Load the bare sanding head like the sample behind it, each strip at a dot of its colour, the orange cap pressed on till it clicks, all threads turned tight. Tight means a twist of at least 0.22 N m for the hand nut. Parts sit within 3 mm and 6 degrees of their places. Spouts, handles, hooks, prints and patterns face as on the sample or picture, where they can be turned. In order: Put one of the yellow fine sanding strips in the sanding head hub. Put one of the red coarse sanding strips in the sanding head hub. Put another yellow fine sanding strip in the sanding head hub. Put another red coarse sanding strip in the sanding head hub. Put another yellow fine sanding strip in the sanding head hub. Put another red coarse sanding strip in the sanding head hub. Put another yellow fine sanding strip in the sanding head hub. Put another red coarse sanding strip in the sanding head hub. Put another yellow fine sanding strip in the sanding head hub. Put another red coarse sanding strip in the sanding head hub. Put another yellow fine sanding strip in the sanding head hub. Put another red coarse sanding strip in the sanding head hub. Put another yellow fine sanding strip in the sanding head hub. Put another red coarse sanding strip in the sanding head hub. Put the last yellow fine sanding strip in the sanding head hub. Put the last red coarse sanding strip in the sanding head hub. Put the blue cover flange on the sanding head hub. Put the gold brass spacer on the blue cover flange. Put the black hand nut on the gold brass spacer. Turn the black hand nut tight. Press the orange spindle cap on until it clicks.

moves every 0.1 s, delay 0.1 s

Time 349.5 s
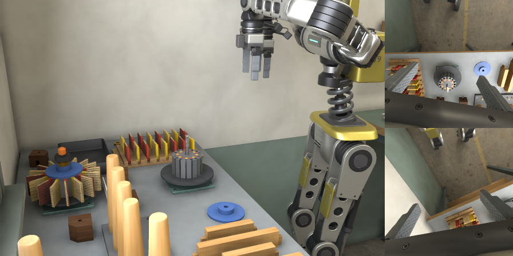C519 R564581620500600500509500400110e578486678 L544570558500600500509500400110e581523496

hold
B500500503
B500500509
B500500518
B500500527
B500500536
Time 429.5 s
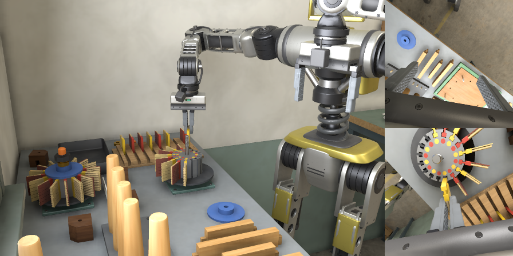C519 R497618563500600500400500504006e504551633 L571566461500600500569500428110e638522436

R499510500
R500514500
R500520500
R500525501
R500525501
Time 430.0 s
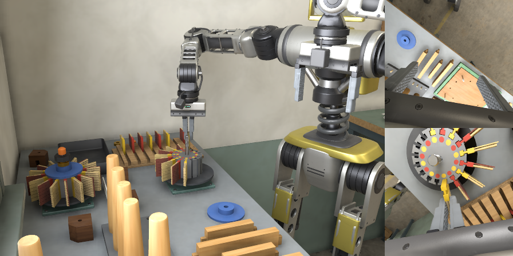C519 R497625562500600500400500505006e504553632 L571566461500600500569500428110e638522436

R500521501
R500514501
R500508501
hold
hold
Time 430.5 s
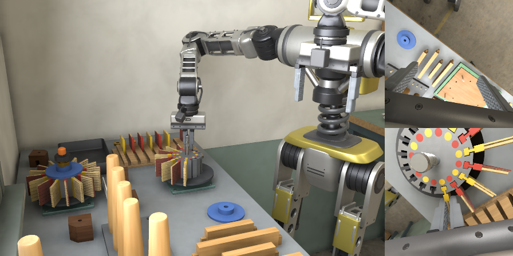C519 R497634562500600500400500505006e502555630 L571566461500600500569500428110e638522436

hold
R500500500
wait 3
R500500500500500500510
R500500500500500500509
hold
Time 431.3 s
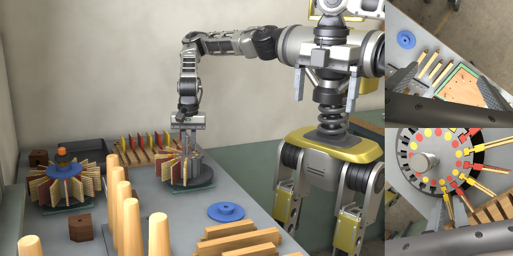C519 R497634562500600500400500505016e502555630 L571566461500600500569500428110e638522436

hold
R500496500
R500486501
R499480504500499500500
R498481513500497500500
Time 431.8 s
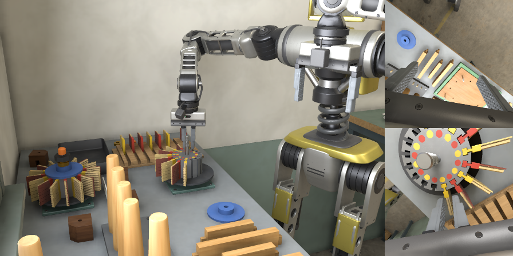C519 R497630563500600500400500505015e503554631 L571566461500600500569500428110e638522436

R497486526500495500500
R496491543500492500500
R495497555500490499500
R494501560500489499500
R493504561500488500500
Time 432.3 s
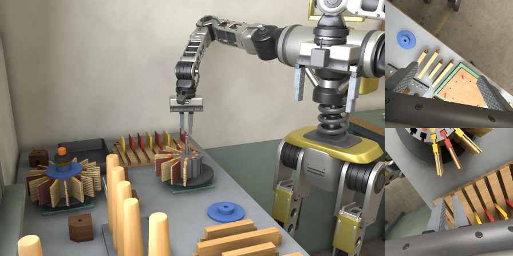C519 R494625584501600500400501491015e515542644 L571566461500600500569500428110e638522436

R494507561500488500500e535476516
R494510560500488500500e529483511
R494512556500489500500e521488507
R495513547501491500500
R496513530500494500500
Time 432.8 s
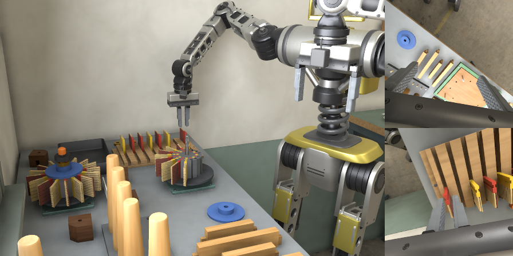C519 R491630616501600500404501471015e533530652 L571566461500600500569500428110e638522436

R499511515500496500500
R500506506
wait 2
R500500499
hold
R500500499
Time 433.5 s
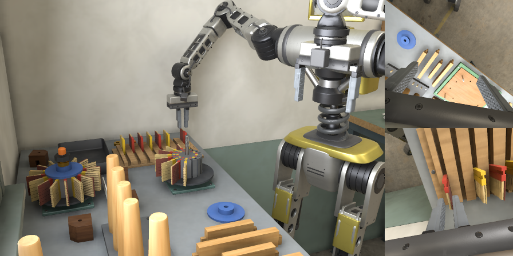C519 R490634623500600500406500466015e533529652 L571566461500600500569500428110e638522436

R500500498
hold
hold
hold
Re502503502
Re507509505
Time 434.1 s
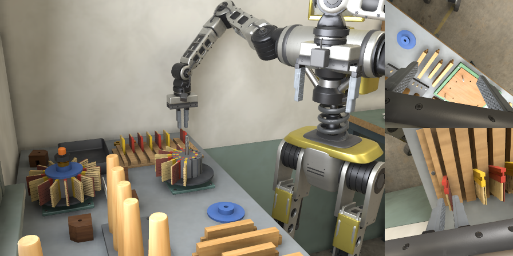C519 R490634622501600500406501466015e533530652 L571566461500600500569500428110e638522436

Re509514507
Re511516508
Re511518507
Re512518507
Re511519506
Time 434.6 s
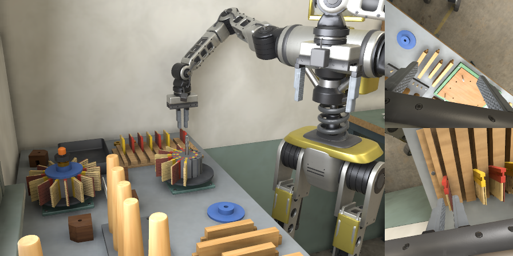C519 R490634622500600500406500466015e538537655 L571566461500600500569500428110e638522436

Re511520505
Re510521504
Re511521503 Le499500500
Re511522502
Re511524501
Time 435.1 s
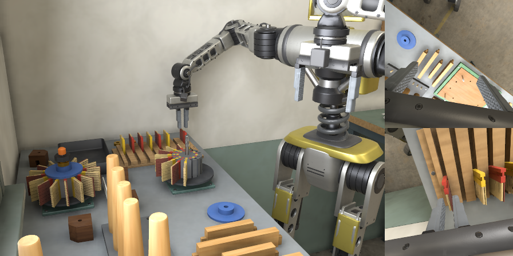C519 R490634622500600500406500466015e544548658 L571566461500600500569500428110e638522435

Re511525500
Re510525499
Re508518499
hold
hold
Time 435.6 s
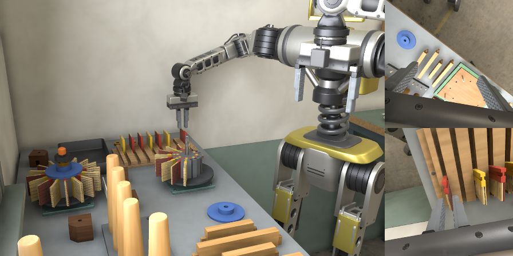C519 R490634622500600500406500466015e550561658 L571566461500600500569500428110e638522435

hold
R500501500
R501503500
R501506501
R500511501
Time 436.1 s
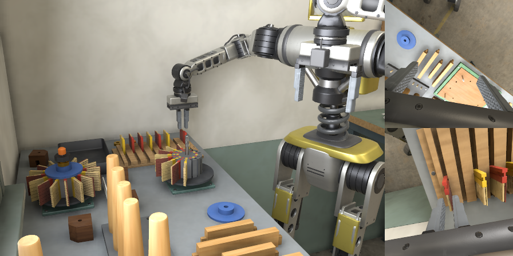C519 R490635622500600500406500466015e550561658 L571566461500600500569500428110e638522435

R500515500
R500513500
R500508500e499504499
R500504500
R500502500500500500485
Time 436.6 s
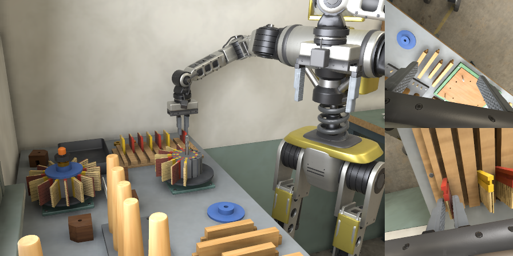C519 R490641622500600500406500466015e548562658 L571566461500600500569500428110e638522435

hold
hold
hold
R500498500
R500486500
R500473500e507496502
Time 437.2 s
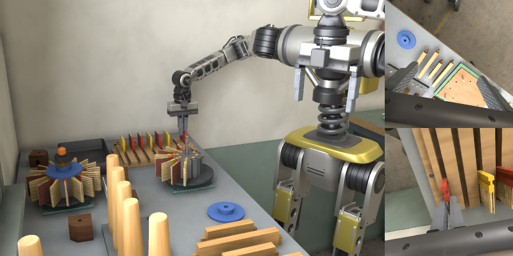C519 R490641622500600500406500466006e548562658 L571566461500600500569500428110e638522435

R501470497500501500500e507496502
R502472493500503500500e503496501
R505475478500508499500e496499499
R508477463500513499500e487501498
R509480452500517500500e477501495
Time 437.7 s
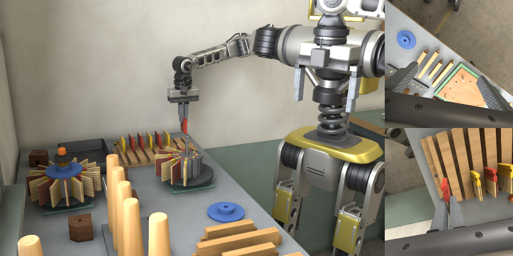C519 R491626618500600500404500472006e550560658 L571566461500600500569500428110e638522435

R511484446500520500500e467499492
R512488443500522500500e459498488
R512490442500522500500e452494483
R513492442499522500500e446486475
R512494442499522500500e443480468
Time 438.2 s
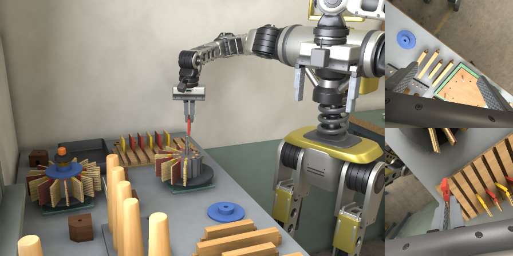C519 R498617588500600501400500508006e530559652 L571566461500600500569500428110e638522435

R511497447499520499500
R509501455499517500500
R507506470499512500500
R504508483499507500500
R501506493
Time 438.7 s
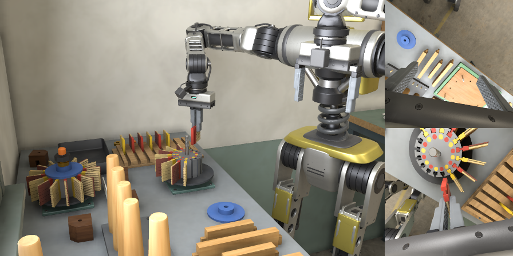C519 R504617563500600500408500540006e505548634 L571566461500600500569500428110e638522435

hold
hold
hold
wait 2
R499500501
hold
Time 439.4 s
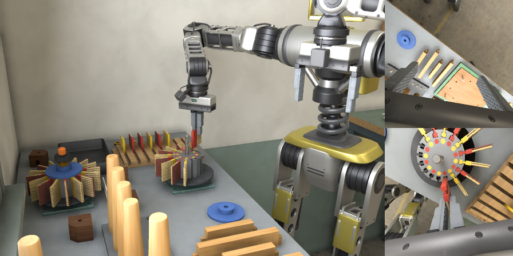C519 R504618561500600499409500542006e503547632 L571566461500600500569500428110e638522435

hold
hold
R500502499501500499500
R500505499
R500509499
R500513500
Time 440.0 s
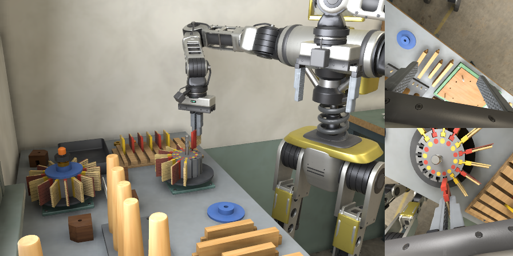C519 R504619561501600500409501542006e502547631 L571566461500600500569500428110e638522435

R500520500
R500526501e496506494 Le500500500
R500525501
R501521500
R501514500
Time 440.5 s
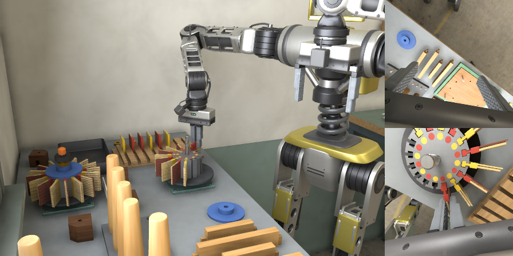C519 R504631561501600500409501542006e500549628 L571566461500600500569500428110e638522435

R500508501
hold
hold
hold
R500500500500500499510
R500500500500500499509
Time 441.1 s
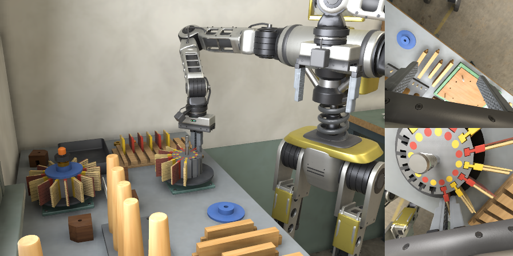C519 R504635561501600500409501542006e499550626 L571566461500600500569500428110e638522435

hold
R500500500
R500495500
R500485500
R499480503500499500500
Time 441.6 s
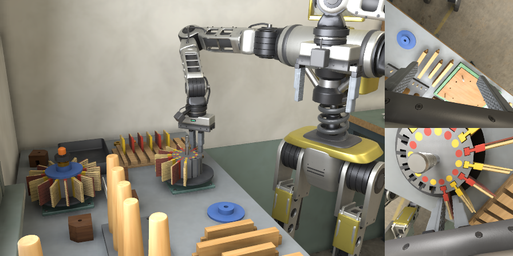C519 R504634561502600500409501542015e499550627 L571566461500600500569500428110e638522435

R496482508500497500500
R490486519500492500500
R483491533500487500500
R478495542500483500500
R475499547500481500500
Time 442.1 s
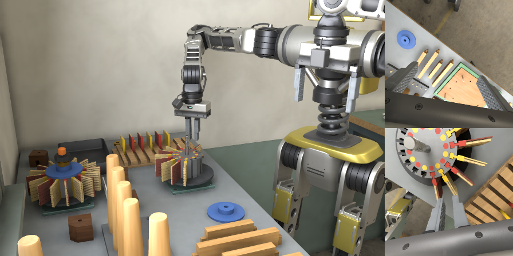C519 R499625569501600500405501531015e509550638 L571566461500600500569500428110e638522435

R474503550500480501500e537507526
R474505550500479501500e533508520
R474507550501479500500e526505514
R475509550501479500500e519501510
R476510546500480500500e514501506
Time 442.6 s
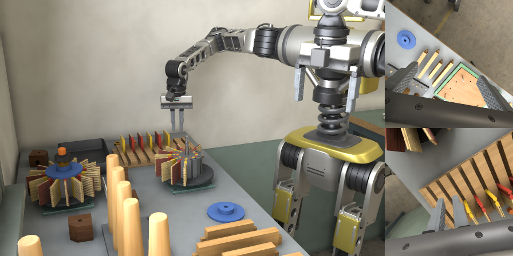C519 R485627596501600500400501495015e527554651 L571566461500600500569500428110e638522435

R478511541500483500500e507501503
R483512532500487501500e503500501
R490512519500491501500
R496508508
R499503502501499500500
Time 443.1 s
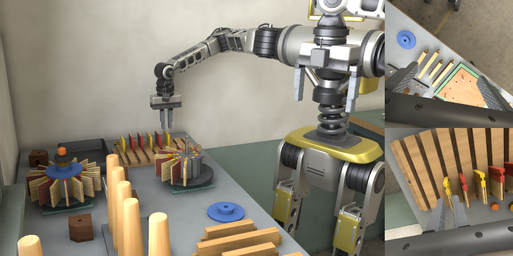C519 R475633616501600500406501467015e531554653 L571566461500600500569500428110e638522435

hold
R500500500
hold
hold
R500503500
R499507500499499501500
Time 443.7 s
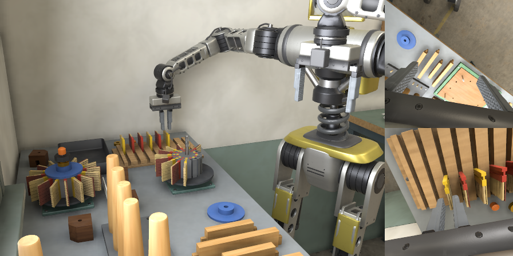C519 R474634617501600501406501466015e531554653 L571566461500600500569500428110e638522435

R499512500
R500516500
R500513500
R500508500
hold
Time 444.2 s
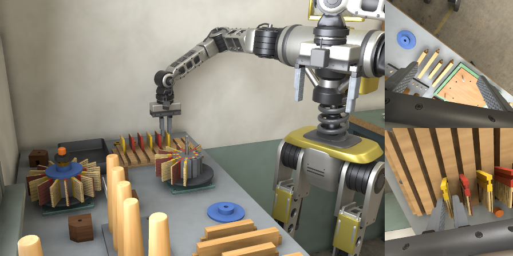C519 R474640617500600500406500465015e528553652 L571566461500600500569500428110e638522435

R500501500500500500485
hold
hold
hold
R500498500
R500487500
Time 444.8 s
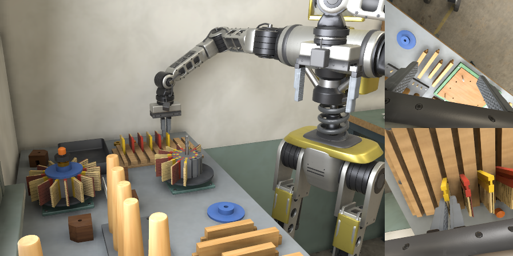C519 R474641617500600500406500465006e528553652 L571566461500600500569500428110e638522435

R500475500e511502505
R501471499500501500500e511503504
R503473495500503500500e508501503
R509477484500509499500e504499502
R515480474500515499500e501500500
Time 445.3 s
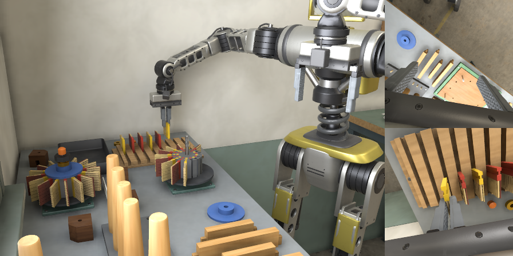C519 R475629616500600500405500467006e533554654 L571566461500600500569500428110e638522435

R521482463500520500500e497500499
R526484455500525500500e491500496
R528487452500527499500e484500492
R528489451500528500500e478498489
R528491451500528500500e472497485
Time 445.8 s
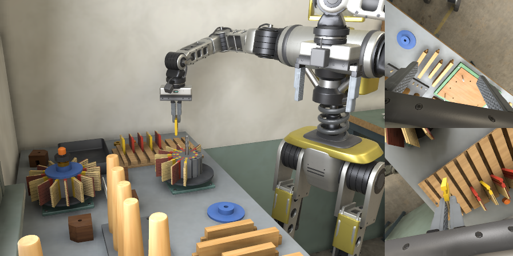C519 R487619595500600500400500507006e529554652 L571566461500600500569500428110e638522435

R528493450500528500500e466495479
R529495450499529499500
R528496452499529499500
R525499457500525500500
R520502465500521500500
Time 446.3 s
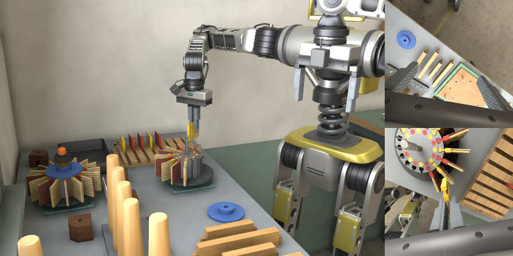C519 R503616568500600500418500557006e509550639 L571566461500600500569500428110e638522435

R513505477499514500500
R507507488499507500500
R503505496
R501502499500501500500
R500500500500501500500
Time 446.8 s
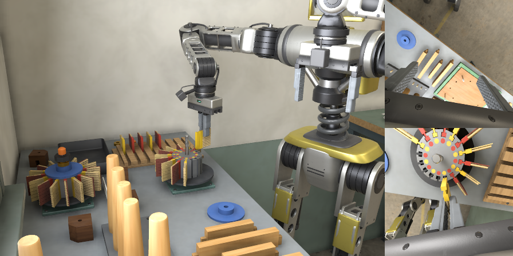C519 R510618557500600500432500573006e499548626 L571566461500600500569500428110e638522435

hold
R499500500
R499502500
R499505500500500499500
R499509500
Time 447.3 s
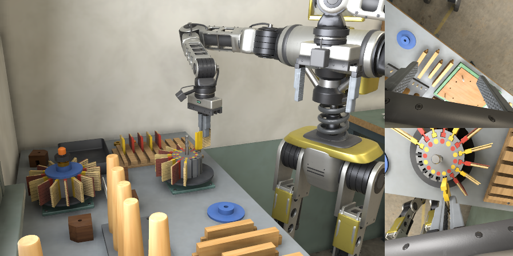C519 R510619557500600500432500574006e499548626 L571566461500600500569500428110e638522435

R499514500
R500521500
R500526500
R500525500
R500520500
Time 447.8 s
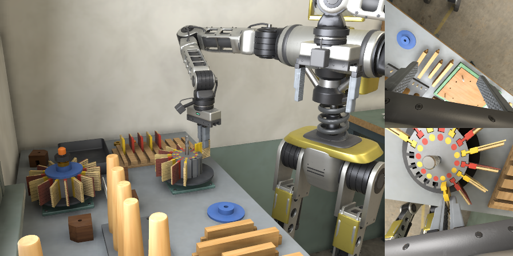C519 R509630556501600500432501574006e498550624 L571566461500600500569500428110e638522435

R500513500
R500507500
R500503500
hold
hold
R500501500500500500510
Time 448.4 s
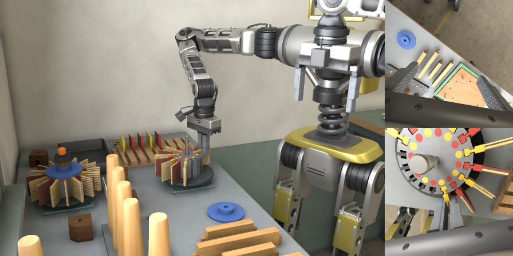C519 R509635556501600500432500574006e496551622 L571566461500600500569500428110e638522435

R500501500500500500509
hold
hold
R500494500
R500484500
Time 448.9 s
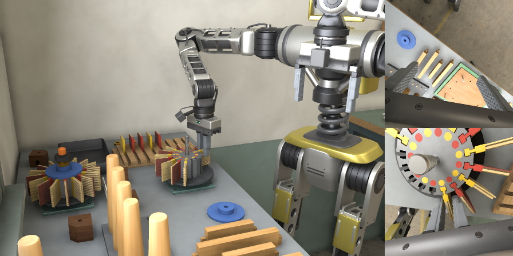C519 R509635556501600500432500574015e496551622 L571566461500600500569500428110e638522435

R497479504500498500500
R492481511500494500500
R484487522500487500500
R474492534500480500500
R467496544500475499500
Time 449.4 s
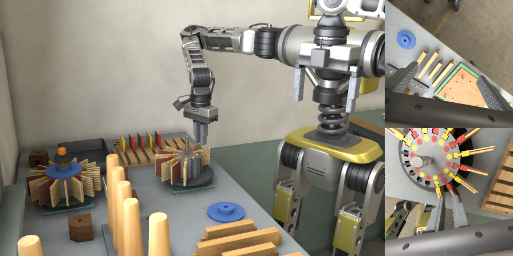C519 R505626561500600500425500566015e502550631 L571566461500600500569500428110e638522435

R464499548500471500500e538506534
R464503549500470500500e534508527
R464505549500470500500
R463507550500469500500
R463508550500469501500
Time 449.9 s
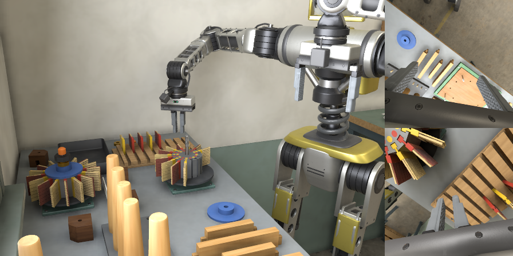C519 R486626587501600500402501520015e521552648 L571566461500600500569500428110e638522435

R465509547500472501500e507500504
R468511542501474501500e501502500
R475512532501479500500e497502498
R485512519500487500500
R493509509500494501500
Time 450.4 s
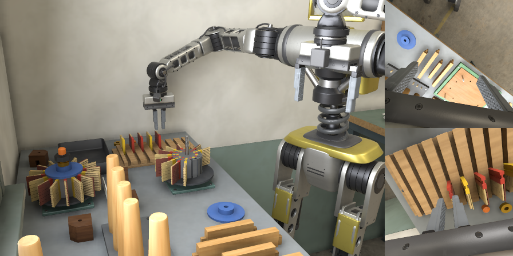C519 R468632611501600500404501471015e523553649 L571566461500600500569500428110e638522435

R497504503
hold
hold
hold
hold
R501502500500499500500
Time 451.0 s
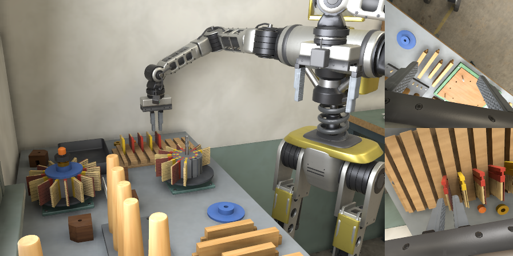C519 R466634614500600500406500466015e523552649 L571566461500600500569500428110e638522435

R502506501
R501512501
R500516500
R500513500
R500508500
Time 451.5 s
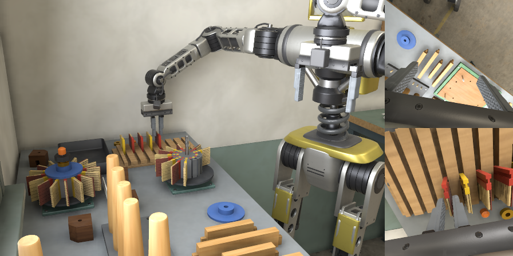C519 R466640614500600500406500465015e521552648 L571566461500600500569500428110e638522435

R500504500
R500501500500500500485
R500500500
hold
hold
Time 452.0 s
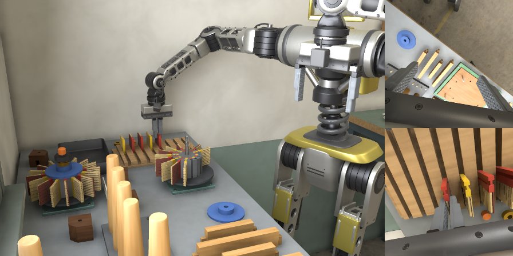C519 R466641614500600500406500465006e520552647 L571566461500600500569500428110e638522435

R500498500
R500485500
R500472499
R502468497500502499500
R506470493500505499500e510503505
R514474481500513500500e508505504
